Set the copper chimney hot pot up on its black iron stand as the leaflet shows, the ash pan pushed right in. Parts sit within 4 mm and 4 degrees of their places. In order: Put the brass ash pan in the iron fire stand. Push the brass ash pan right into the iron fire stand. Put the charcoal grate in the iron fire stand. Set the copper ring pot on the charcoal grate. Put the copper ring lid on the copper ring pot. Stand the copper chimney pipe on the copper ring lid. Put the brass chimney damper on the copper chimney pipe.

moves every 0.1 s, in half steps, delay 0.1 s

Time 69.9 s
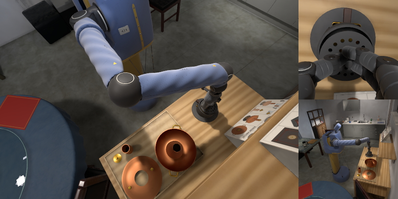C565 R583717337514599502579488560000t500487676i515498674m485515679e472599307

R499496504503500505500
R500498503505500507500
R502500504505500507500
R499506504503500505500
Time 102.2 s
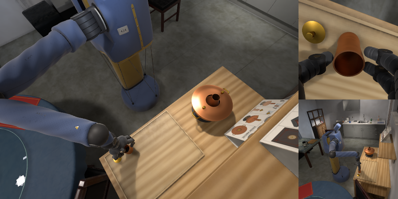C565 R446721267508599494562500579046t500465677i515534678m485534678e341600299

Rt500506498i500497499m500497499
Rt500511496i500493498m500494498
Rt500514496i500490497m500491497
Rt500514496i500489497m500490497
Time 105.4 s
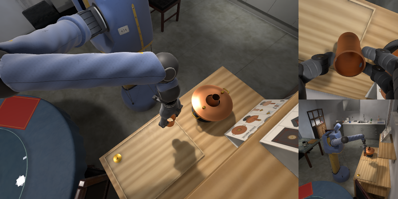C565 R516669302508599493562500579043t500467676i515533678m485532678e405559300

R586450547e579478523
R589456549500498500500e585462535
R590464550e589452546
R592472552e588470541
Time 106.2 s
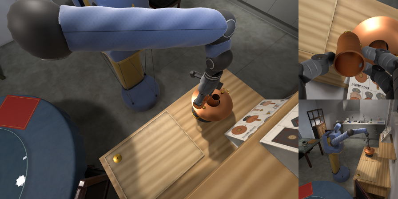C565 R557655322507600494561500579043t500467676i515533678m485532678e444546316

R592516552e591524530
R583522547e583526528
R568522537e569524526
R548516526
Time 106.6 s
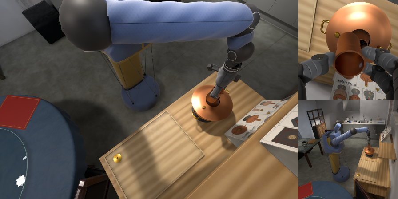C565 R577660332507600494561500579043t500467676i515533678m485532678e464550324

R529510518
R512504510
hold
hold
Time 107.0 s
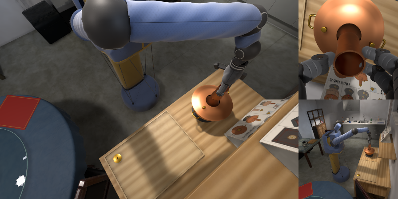C565 R584663336508600494561500579043t500467676i515533678m485532678e471552327

R500506503500500497500
R502518504498500496500
R500522503500500497500
R499520502
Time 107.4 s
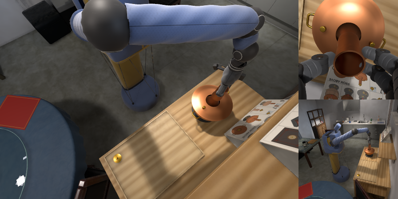C565 R585666336510599493561499579043t500467676i515533678m485532678e471555325

R499518502
R499516504
hold
hold
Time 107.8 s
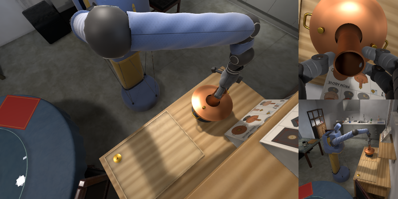C565 R585670335510599494561499579043t500467676i515533678m485532678e471557324

Rt500509498i500492498m500492498
R500496503t500503499i500497499m500497499
R500492503t500499500i500501500m500501500
R500488503t500498500i500502500m500502500
R500476503t500497500i500503500m500504500
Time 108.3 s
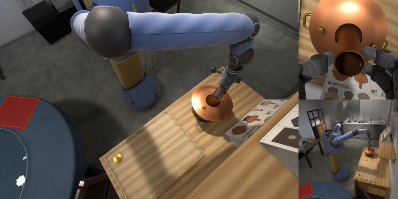C565 R585669335510599494561499579045t500465676i515534678m485533678e471557324

R499460504t500503500i500498500m500497500e496480512
R489434507500502500500t500513497i500490498m500490498e487466516
R478414511t500522494i500483496m500482496e474458513
R458404517500502500500t500501501i500499501m500499501e457450509
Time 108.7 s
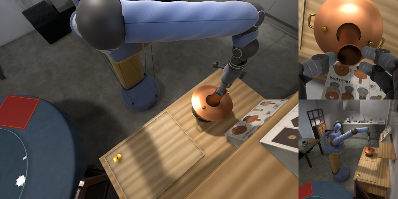C565 R583658336510599494562499578036t500471675i515530677m485529677e469551326

R439406525502502501500t500499503i500499502m500499502e442450502
R419420532502502501500t500496504i500501503m500500503e428458493
R411440536502502501500i500497501e424464489
R417460533t500501500i500499500m500499500e428456503
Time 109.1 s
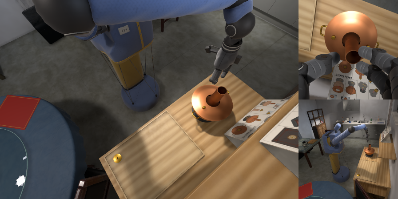C565 R565639342511599494563498577027t500475677i515525678m485524679e449538325

R432476527503502503500t500509497i500493498m500493498e443460510
R451486522t500501500i500498500m500499500e459480500
R462492518502502501500e471494492
R452494518502502501500i500501501e462498487
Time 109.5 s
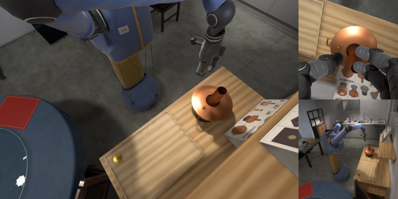C565 R554635346511599495564497576019t500479675i515522677m485521678e440531327

R432494520502502501500e444498483
R408494515502502501500t500499500m500501500e422502475
R390500509502504501500e404508469
R383512495504504501500e395518464
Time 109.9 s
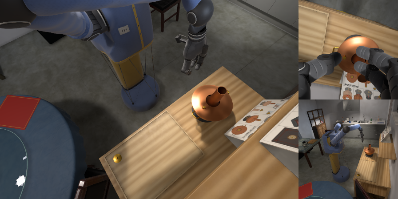C565 R534635349511599495566496575024t500476676i515523678m485522678e421531321

R388524479504504501500e395528461
R398536461503504503500e401538460
R406544447502504501500e404546463
R417550440502504501500e410552465
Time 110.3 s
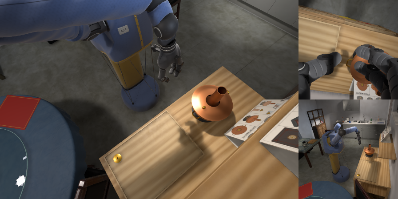C565 R513641343512599497568494573024t500476676i515523678m485523678e403536315

R422554431502504501500e414556466
R427554428502504501500e419558470
R427556428502506501500e418560474
R429556429e420560478
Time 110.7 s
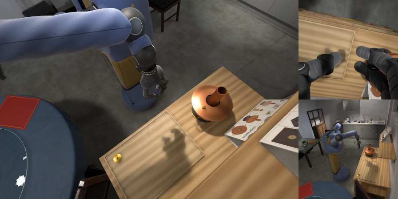C565 R493655325512599499571492570024t500476676i515523678m485523678e378551307

R430556428500504500500e421560482
R430556428500506500500e420562487
R428556426e422564491
R430554428500504500500e427562495
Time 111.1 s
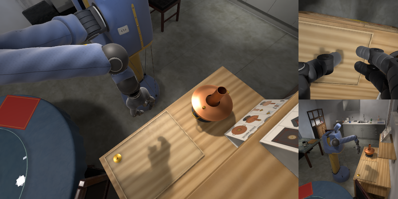C565 R477669308512599500573491568024t500476676i515523678m485523678e360564304

R430554428500506500500e427562498
R432552429e431572496
R435552431497504500500e436568499
R435552431500504500500e439560505
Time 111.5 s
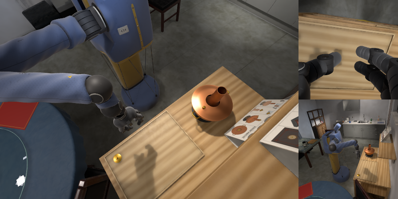C565 R464680293513599501575490566024t500476676i515523678m485523678e349575303

R432552429500504500500e441556509
R430554428e448552510
R428558426497504500500e450550511
R432560429498504499500e457546512
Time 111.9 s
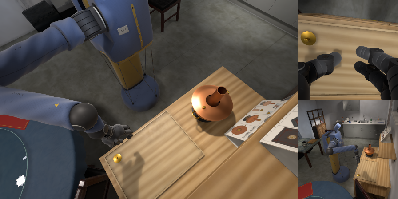C565 R448693277513599502576489564024t500476676i515523678m485523678e336587305

R433564430500504500500
R438572437
R446578443497504500500
R457582455e491534498
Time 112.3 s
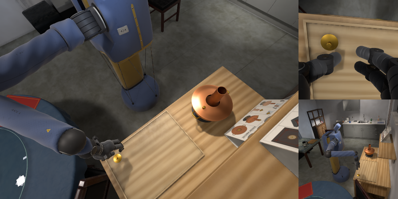C565 R433709262514599503578488562024t500476676i515523678m485523678e328597307

R470580468e499528494
R485562483498502499500e503532493
R494542495e498534496
R499518502e496526499
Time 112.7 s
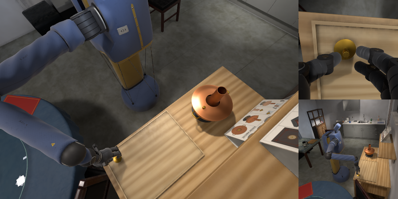C565 R427727255514599503579487560024t500476676i515523678m485523678e327606306

Re497510500
hold
hold
R503512503499500502500e504514495
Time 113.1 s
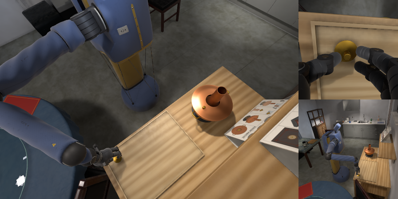C565 R427727255514599502579488560024t500476676i515523678m485523678e327607306

R503526503e502530494
R502530504e498536496
R500524503e497530497
R500512503e498516499
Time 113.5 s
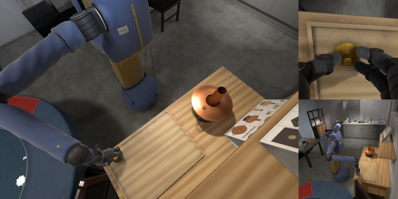C565 R427733255513599502579488560024t500476676i515523678m485523678e327611305

Re501506498
hold
R500498503t500504500i500496500m500495500
Rt500505500i500495500m500494500
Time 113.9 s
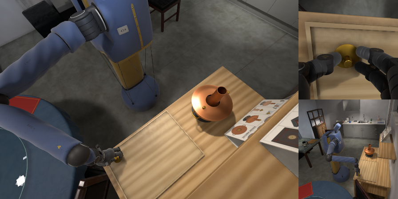C565 R427734255513599502579488560023t500477676i515522678m485522678e327613305

Ri500495500
Rt500505500i500495500m500494500
Rt500505500i500495500m500494500
Ri500495500m500494500
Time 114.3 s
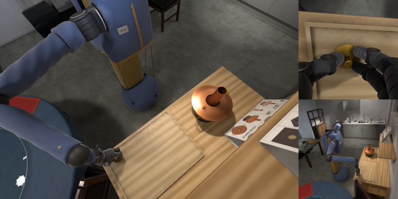C565 R427734255513599502579488560011t500483677i515516678m485515679e327613305

Rt500499500i500495500m500499499
R500496503t500499500i500495500
Ri500495500
Ri500494500
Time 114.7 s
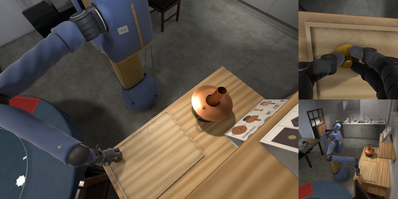C565 R427734255513599502579488560009t500482677i515511678m485515678e327613305

Rt500506498i500497498m500495498
Rt500511496i500495497m500491497
Rt500514494i500493496m500488496
R500490503
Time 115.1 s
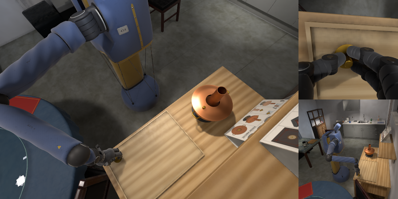C565 R427734255513599502579488560002t500485676i515505676m485515678e327613305

R500482503m500486495
R500472503t500510496
R500468503
R500468503
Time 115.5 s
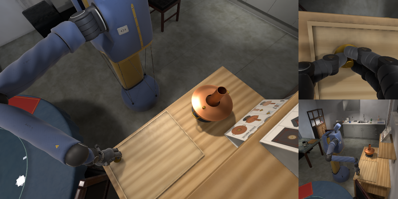C565 R427730255514599501579488560000t500486675i515502675m485515678e326613306

R500474503
R500484503
hold
hold
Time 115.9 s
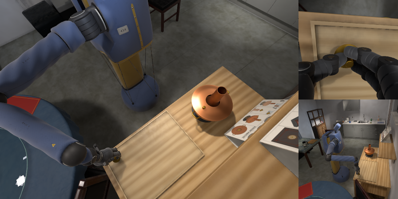C565 R427727255513599501579488560000t500486676i515502675m485515678e326612306

R512488510
R527478517
R545464527
R562454535e531476484
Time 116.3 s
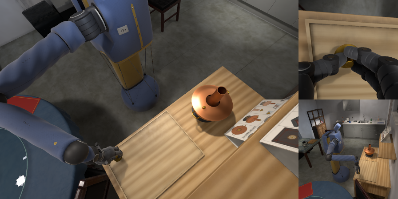C565 R433723258513599501579488560000t500486676i515501675m485515678e328610305

R575446541
R580442544
R581440546
R583440547e556464479
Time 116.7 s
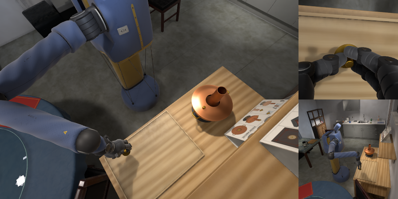C565 R450711267513599501579489560000t500486676i515501675m485515678e339604300

R582440548
R581438546
R581440546
R583438547m500485494e565466483
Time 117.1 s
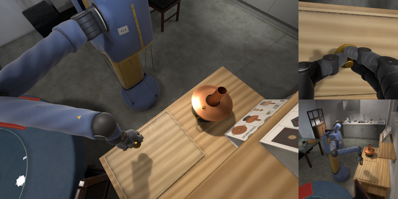C565 R469698277513599501579489560000t500486676i515501675m485515678e353595295

R581440546e567446490
R583438547e572432497
R583440547e572446497
R583440547e572458497
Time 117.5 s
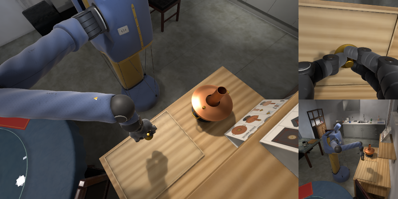C565 R487685287513599501579489560000t500486676i515501675m485515678e370582294

R581440546e571462498
R581440546e573444508
R583440547e574432517
R582440548e573446515
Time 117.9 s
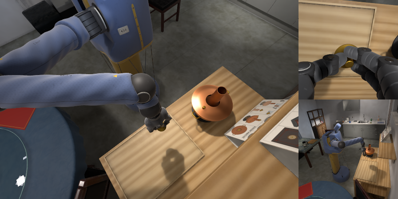C565 R503674295513599501579489560000t500486676i515501675m485515678e383573295

R580440547e572462512
R581440546e572468512
R583444547e575470515
R586448549501500498500e579472518
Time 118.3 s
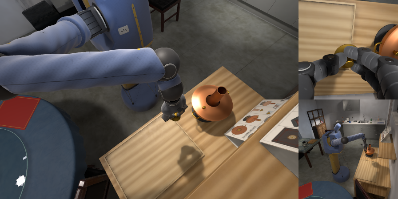C565 R524660306513599501579489560000t500486676i515501675m485515678e405559300

R589456552e583478518
R591462553e586482521
R594472553e588486522
R592478552e589492524
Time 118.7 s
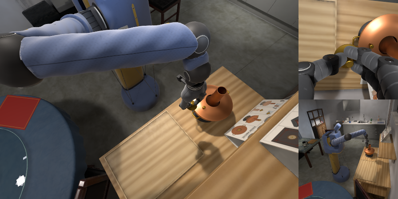C565 R544652317513599502579489560000t500486676i515501675m485515678e425554305

R594486553e592498526
R595494554e594502527
R595502554e593506529
R592508554e591512530
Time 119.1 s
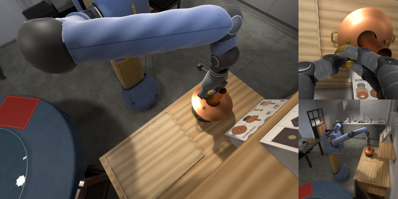C565 R563651326513599502579489560000t500486676i515501675m485515678e441553311

R583514550t500509497m500484494e584516530
R571512542e571516527
R550508530e549514519
R530506520
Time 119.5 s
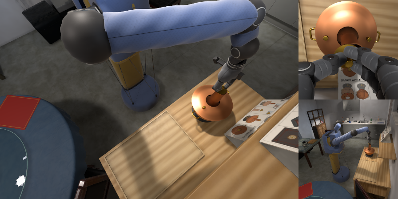C565 R581654336513599502579489560000t500485676i515501674m485514678e460554318

R512500510
R503498505
hold
hold
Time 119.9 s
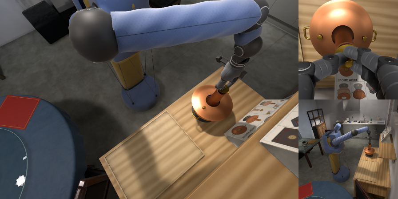C565 R583655337514599501579488560000t500485676i515501674m485514678e464555320

hold
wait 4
R499506502
R499514502
R500516503
